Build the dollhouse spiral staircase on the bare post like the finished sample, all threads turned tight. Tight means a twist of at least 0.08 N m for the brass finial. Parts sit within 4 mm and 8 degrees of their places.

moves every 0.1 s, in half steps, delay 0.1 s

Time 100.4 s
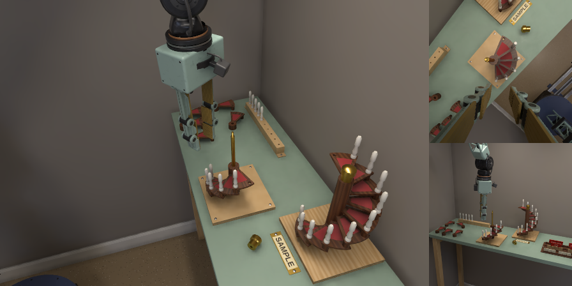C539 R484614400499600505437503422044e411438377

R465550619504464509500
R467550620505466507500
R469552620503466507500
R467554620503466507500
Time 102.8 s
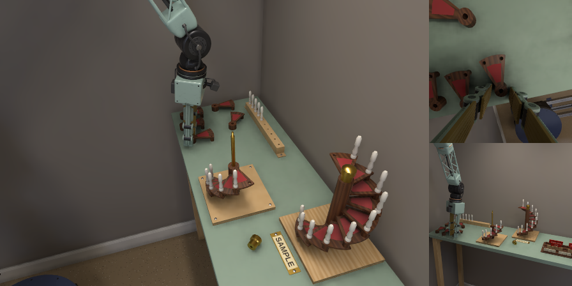C539 R468658455486599501488499401044e424475423

R500500500500500500460
R500500500500500500460
R500500500500500500460
hold
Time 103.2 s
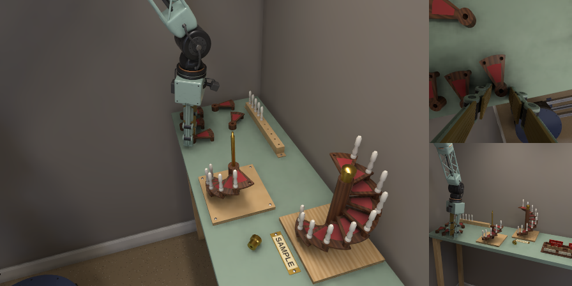C539 R468657455486599501488499401039e424475423

R500500500500500500467
hold
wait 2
R500484500
R500464498500502500500
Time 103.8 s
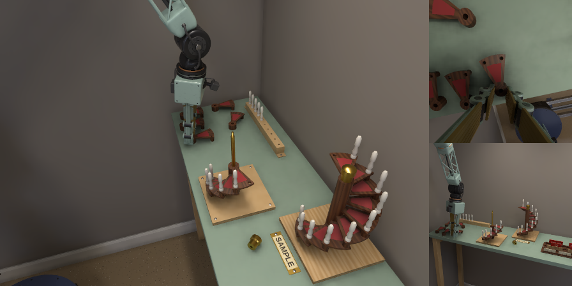C539 R468657455486599501488499401027e423474423

R506440491500506500500
R515428478500510500500
R530420455500520502500
R540416435500532502500
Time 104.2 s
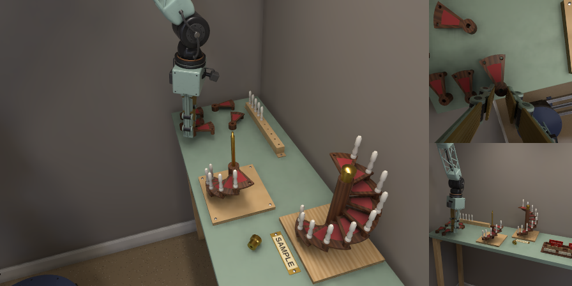C539 R470644452487599502483500402027e419464417

R551416423502538502500
R554416417500540500500
R557418414498542500500
R557422414498542500500
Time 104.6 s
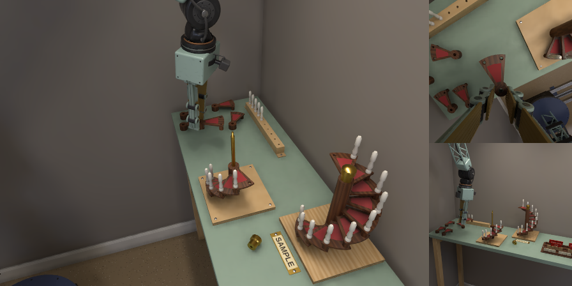C539 R479629438488599506459501409027e419455404

R557422414498542502500
R557424414498544502500
R557424412498544500500
R551428408498546500500
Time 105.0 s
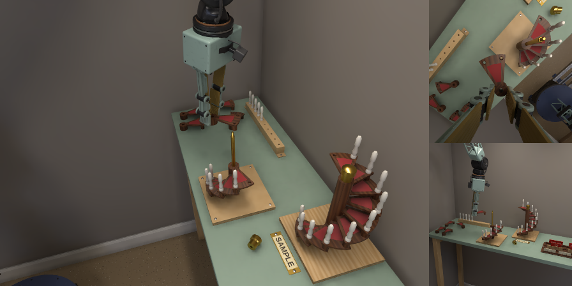C539 R491612420490599510433501426027e417447388

R546432407498546500500
R538444412498544500500
R529466430498536500500
R519488449498528502500
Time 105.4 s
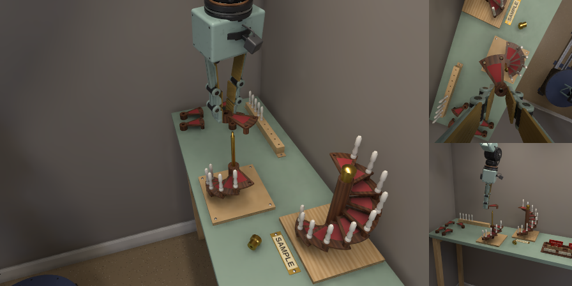C539 R501598401494599513412501452027e415441374

R510516471498516502500
R504530491
R502522500
R500506500
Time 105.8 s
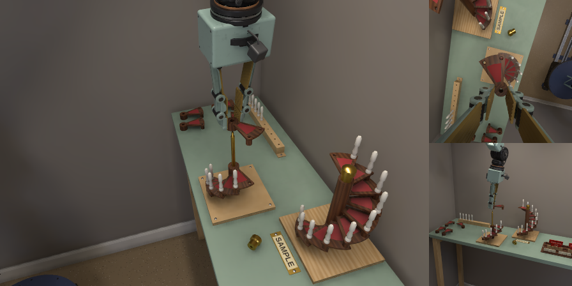C539 R504600394494599513407499464027e417443370

hold
R500500500500500498500
hold
hold
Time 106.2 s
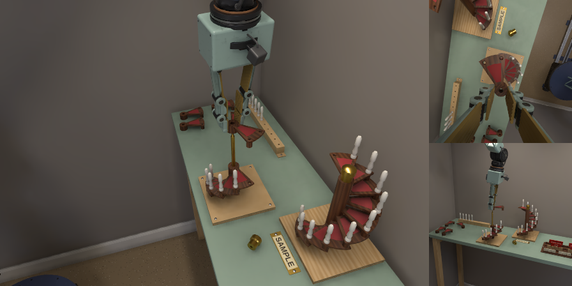C539 R504600393495599513407500464027e417442370

R500508500
R500518500
R500524500
R500524500
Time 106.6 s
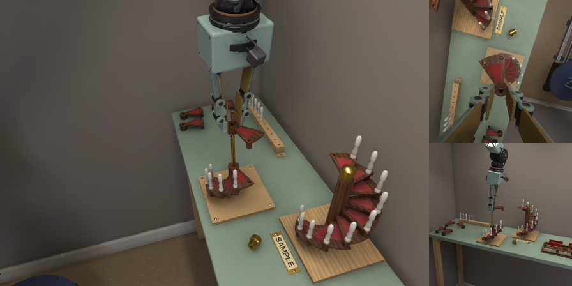C539 R504601393495599513407500464027e417443371

R500522500
R500518500
hold
hold
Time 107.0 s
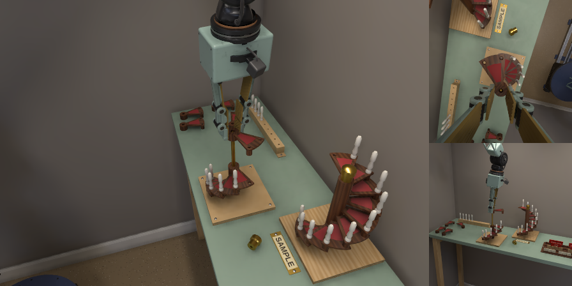C539 R504606393495599513407500464027e419445371

R500500500
hold
hold
hold
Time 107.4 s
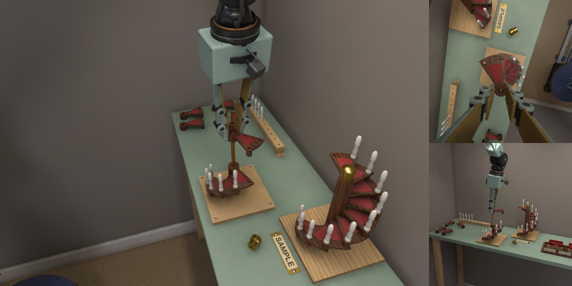C539 R504606393495599513407500464027e419445371

R500512500
R500528500
R500554500
R500572500
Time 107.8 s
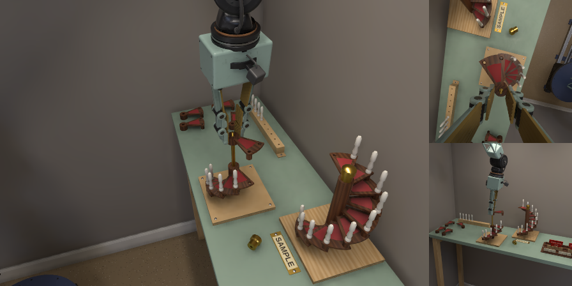C539 R504612393495599513407500464027e422448371

R500582500
R500576500
R500558500
R498536500500502498517
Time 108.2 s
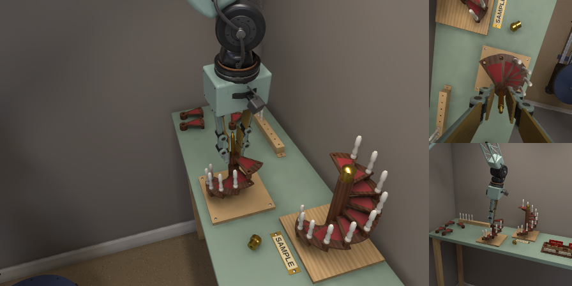C539 R504628394495599513407500464027e429457372

R500514500
hold
hold
hold
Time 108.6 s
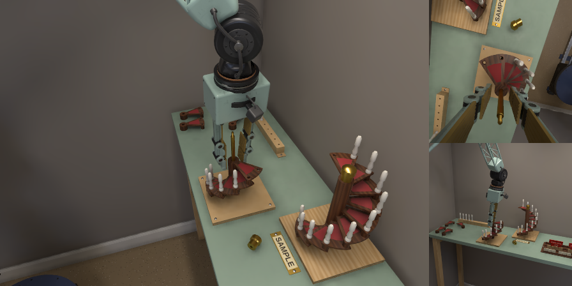C539 R504630394495599513406500465044e429458372

hold
hold
R500484500
R500466502
R496454509
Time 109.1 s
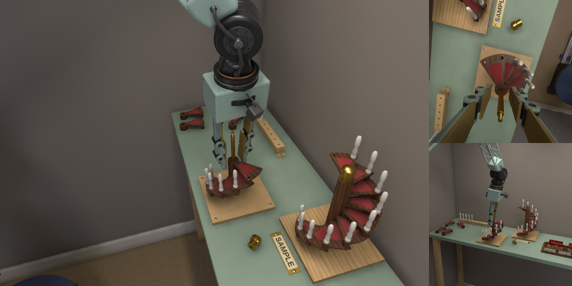C539 R504628394495599513406500465044e429457372

R497458526498502502500
R505472554496504501500
R516482583496504499500
R530496604494504499500
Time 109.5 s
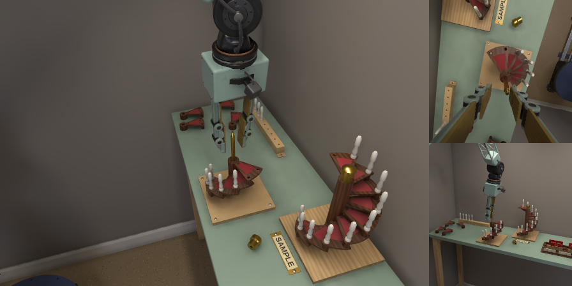C539 R504620401496599512406500467044e425453375

R544502615494504499500
R549508620495504497500
R551510619495504497482
R551510619497504495500
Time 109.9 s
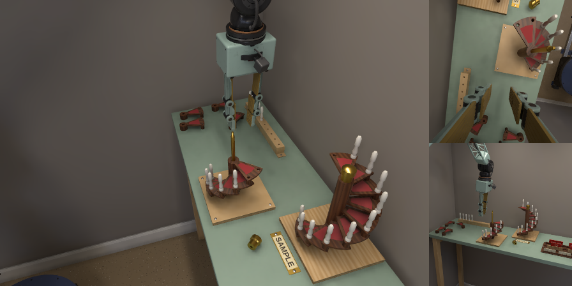C539 R514620428496600506405498470043e428464395

R553514619497504495500
R550514616497502495500
R551514619497504493500
R552522617497504493500
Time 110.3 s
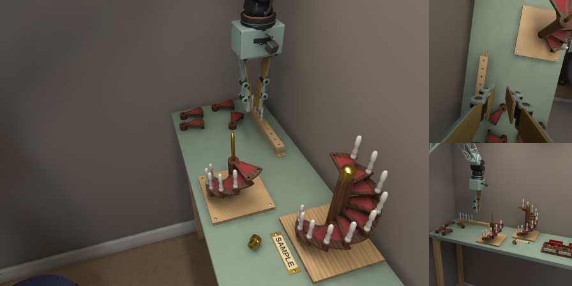C539 R524622450497600502404498472026e431476407

R547526608497504493500
R538536583
R527540557501502496500
R515542528
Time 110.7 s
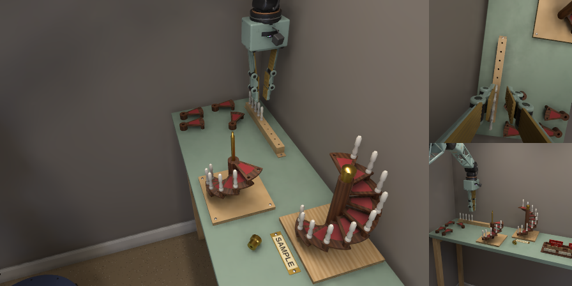C539 R532628470498600499403498474026e435496422

R508540510
R500524498
hold
hold
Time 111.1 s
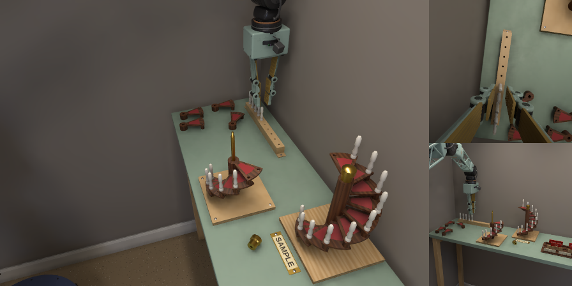C539 R533634472499600499403499475026e437504424

hold
R502512500
R500526500
R500542500
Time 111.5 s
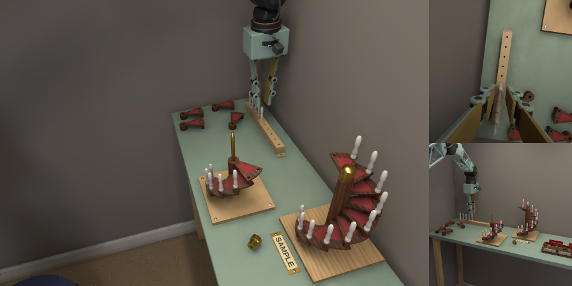C539 R534635472500600500403500475026e437503424

R500548500
R500544500
R502532500
R500514500
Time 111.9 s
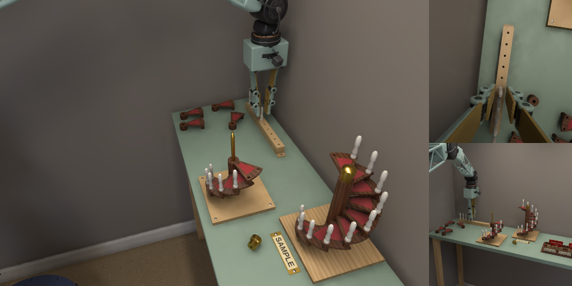C539 R534644472499600500403499475026e438509425

R500504500
hold
R500498500500500500474
hold
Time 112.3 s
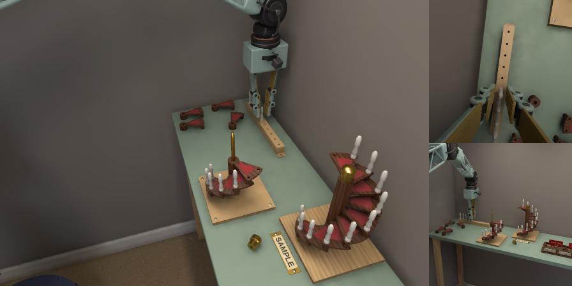C539 R534645472500600500403500475026e439510425

hold
hold
hold
hold
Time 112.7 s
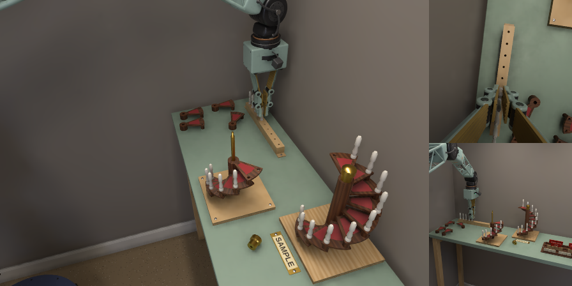C539 R534645472500600500403500475008e439510425

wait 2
R500484500
R500464500
R498438498
R498428491
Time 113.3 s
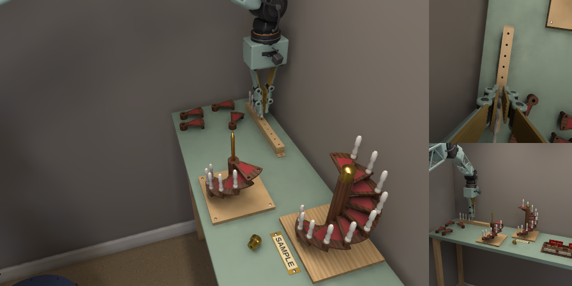C539 R534640472500600500403500475008e438508424

R493432466
R487444436
R478454406
R475454385
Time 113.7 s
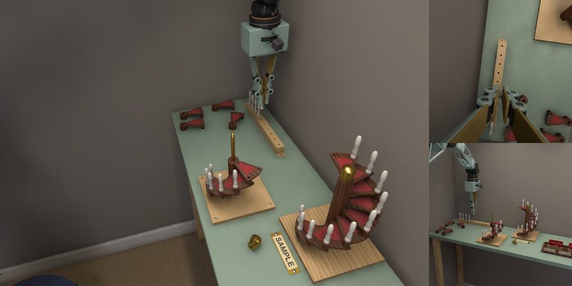C539 R531626460501600500403501475008e434488416

R472458376500500502500
R473462374
R473466374
R473466372
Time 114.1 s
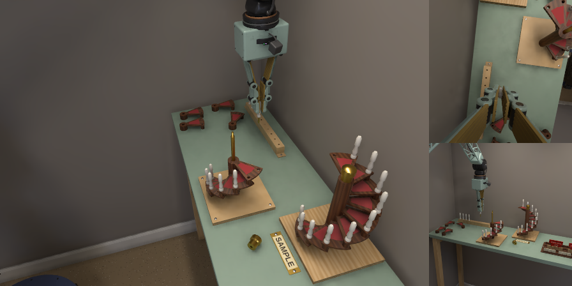C539 R526619437502600502403502475008e431473404

R473466372
R475468372495498503500
R473470372
R473472372
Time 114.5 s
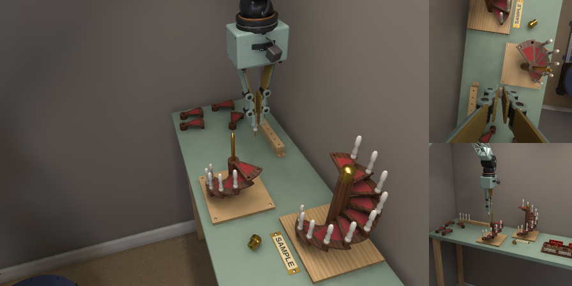C539 R519612407502600501404502474008e426456385

R473474372497500504500
R475480374
R479492394
R484504419
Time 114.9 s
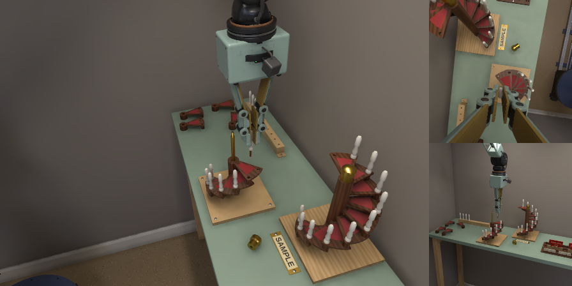C539 R514608385501600501404501474008e423449373

R491520453
R498530479
R501524496
hold
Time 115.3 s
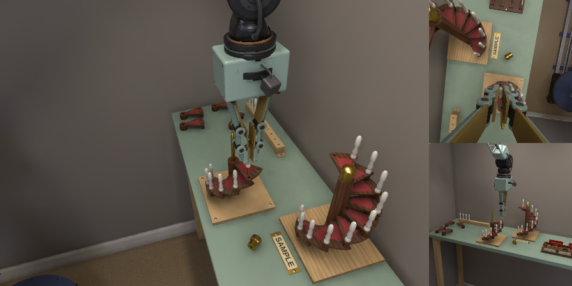C539 R512612376500600500404500474008e423449367

hold
hold
R502510500
R502518498
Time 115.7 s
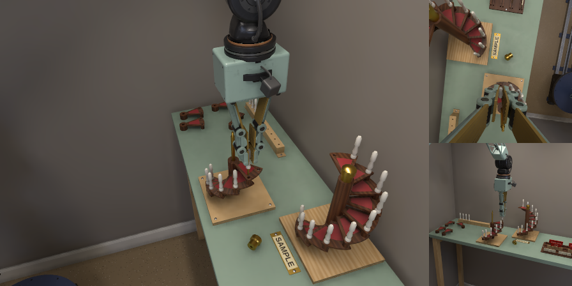C539 R512612376500600500404500474008e424450367

R504522501
R504520501
R502520502
R502520502
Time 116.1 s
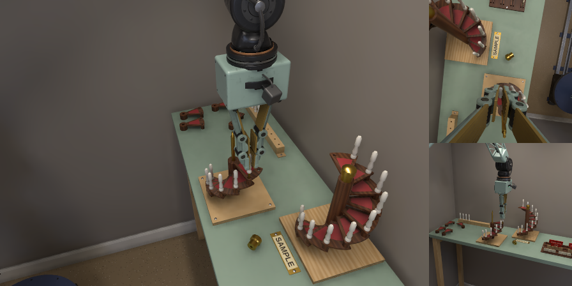C539 R513617376500600500404500474008e426453368

R502520500
R502518500
hold
R500506500
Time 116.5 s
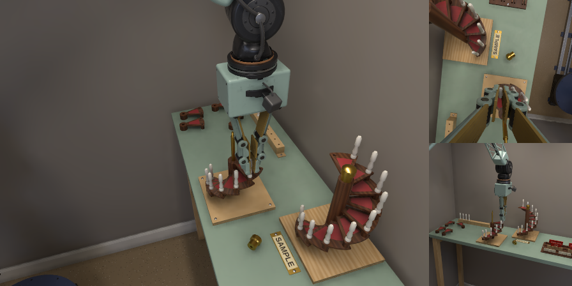C539 R513620376500600500404500474008e428455368

hold
hold
R500500500500500500518
hold
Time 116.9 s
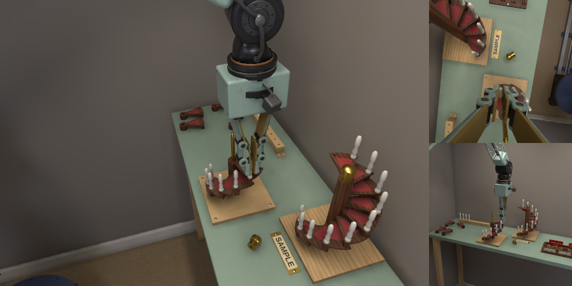C539 R513620376500600500404500474008e428455368

hold
hold
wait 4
R500484500
R500466500
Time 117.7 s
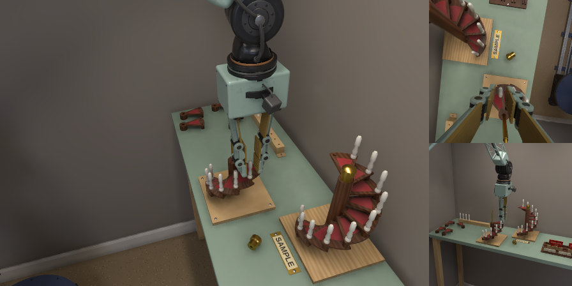C539 R513620376500600500404500474026e428455368

R501446504500496500500
R504442511500492500518
R510454529500478502500
R516474550500462502500
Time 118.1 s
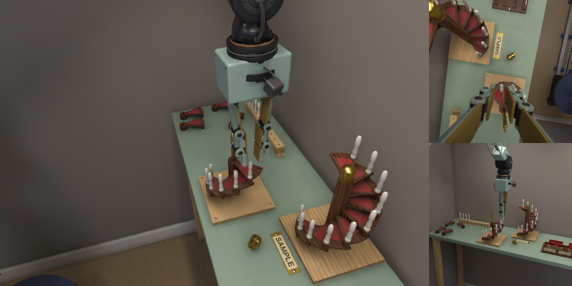C539 R514611377501600500404501471026e424450368

R523496578499444504500
R523510597500432502500
R516524610500426500500
R503534615500424500500
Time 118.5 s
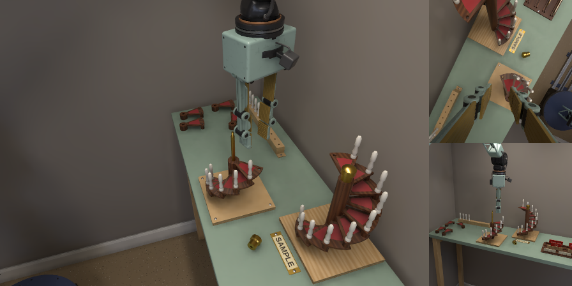C539 R518608392499600499421499438044e425454376

R490538618500424498500
R484544619502424498500
R478544618502426498500
R478546616502428498500
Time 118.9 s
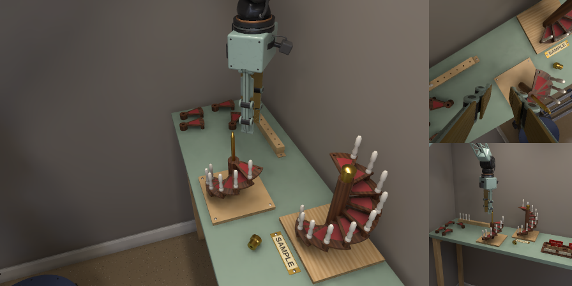C539 R517616416499600498466498406044e427461392

R476546618504428499500
R476544616504428499500
R476548616504428499500
R477550614504430501500
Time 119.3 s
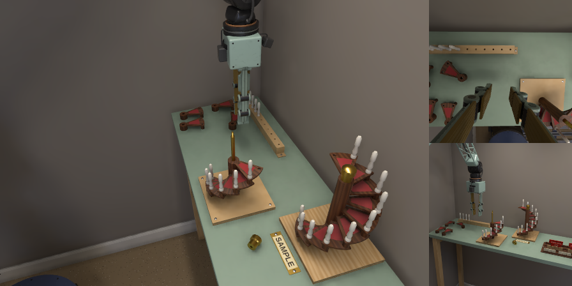C539 R512625440500600498519498402044e427468407

R477552610504432501500
R479554602504436501500
R481554582504450499500
R489552555502466498500
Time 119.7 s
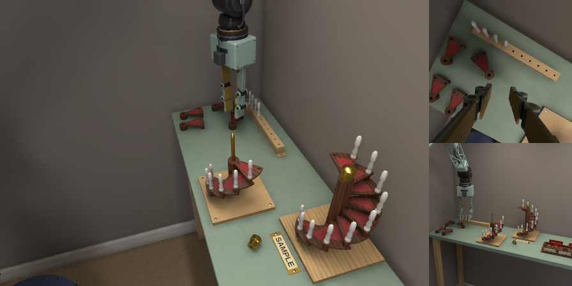C539 R507636464499600498564499423044e426478422

R494546527502482498500
R498540508
R500522500504500499500
hold
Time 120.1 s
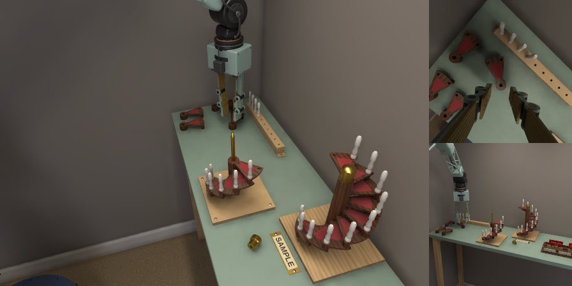C539 R506646471500600498576499435044e427486428

hold
R500510498
R500524498
R500538500
